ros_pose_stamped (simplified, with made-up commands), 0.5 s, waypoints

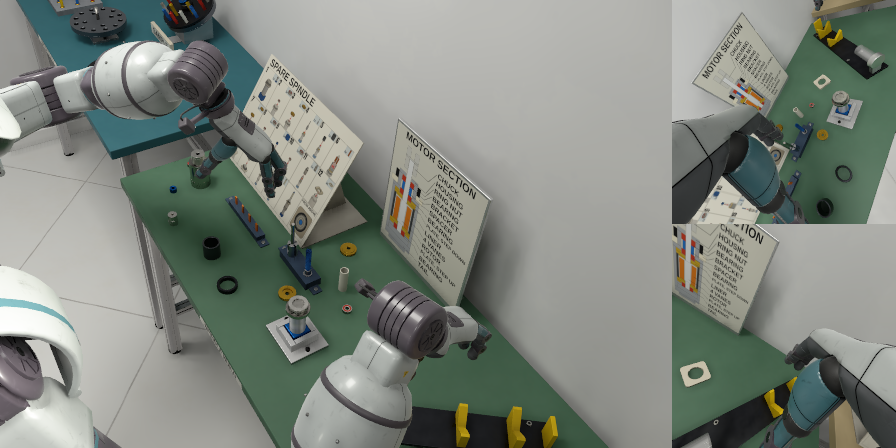R 684 -313 219, 0 0 -100, 100 0 0, 119, tips 21 -14 152, 30 130 154, 6 130 155. L 575 204 273, -15 21 -96, -82 51 24, 119, tips 22 14 152, 30 -130 154, 6 -130 154. Base. Camera 162 -707 1143, 42 57 -70, 84 -54 7
right_pose: {position: {x: 0.6843, y: -0.3129, z: 0.2191}, orientation: {x: 0.707, y: 0.707, z: 0.000, w: 0.000}}
right_gripper: {position: 0.1190}
right_thumb: {thumb_x: 0.0213, thumb_y: -0.0135, thumb_z: 0.1519}
right_index: {index_x: 0.0300, index_y: 0.1296, index_z: 0.1536}
right_middle: {middle_x: 0.0057, middle_y: 0.1302, middle_z: 0.1545}
left_pose: {position: {x: 0.5752, y: 0.2045, z: 0.2729}, orientation: {x: 0.475, y: -0.870, z: -0.131, w: 0.016}}
left_gripper: {position: 0.1190}
left_thumb: {thumb_x: 0.0215, thumb_y: 0.0136, thumb_z: 0.1519}
left_index: {index_x: 0.0299, index_y: -0.1296, index_z: 0.1536}
left_middle: {middle_x: 0.0058, middle_y: -0.1302, middle_z: 0.1545}
base: {forward: 0.0000, left: 0.0000, turn_left: 0.000}

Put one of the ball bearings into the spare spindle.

right_pose: {position: {x: 0.6842, y: -0.3128, z: 0.2189}, orientation: {x: 0.707, y: 0.707, z: 0.000, w: 0.000}}
left_pose: {position: {x: 0.5940, y: 0.2320, z: 0.2699}, orientation: {x: 0.200, y: -0.971, z: -0.125, w: 0.046}}
base: {forward: 0.0000, left: 0.0002, turn_left: 0.000}
